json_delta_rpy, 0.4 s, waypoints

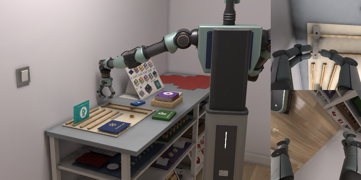R 622 -115 76, 10 3 -99, 91 41 10, 126, tips 0 -81 142, 12 79 144, -12 80 144. L 327 751 60, 0 0 -100, -33 -95 0, 21, tips 0 20 130, 12 -19 131, -12 -19 131. Base. Camera -1889 195 741, 95 15 -26, 16 -99 0

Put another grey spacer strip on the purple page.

{"right": {"position": {"x": 0.3, "y": 0.2, "z": -0.3}, "thumb": {"thumb_x": 0.0, "thumb_y": 0.1, "thumb_z": 0.1}, "index": {"index_x": 0.0, "index_y": 0.4, "index_z": -0.2}, "middle": {"middle_x": 0.0, "middle_y": 0.4, "middle_z": -0.2}}, "left": {"position": {"x": -0.4, "y": 1.7, "z": -39.8}, "rotation": {"roll": -0.3, "pitch": -1.2, "yaw": 0.0}, "thumb": {"thumb_x": 0.0, "thumb_y": -0.1, "thumb_z": 0.0}, "index": {"index_x": 0.0, "index_y": -0.3, "index_z": -0.1}, "middle": {"middle_x": 0.0, "middle_y": -0.1, "middle_z": -0.1}}, "base": {"forward": -0.1, "left": 0.0, "turn_left": 0.0}}
